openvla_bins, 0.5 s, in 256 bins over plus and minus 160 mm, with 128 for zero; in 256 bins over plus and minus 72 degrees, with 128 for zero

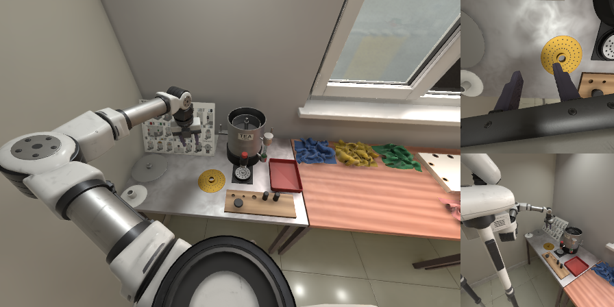R -173 -47 726, -2 61 79, 99 -12 11, 46. Base. Camera 742, 0 -67 -74

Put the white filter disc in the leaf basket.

51 183 135 130 116 116 106 128 128 128
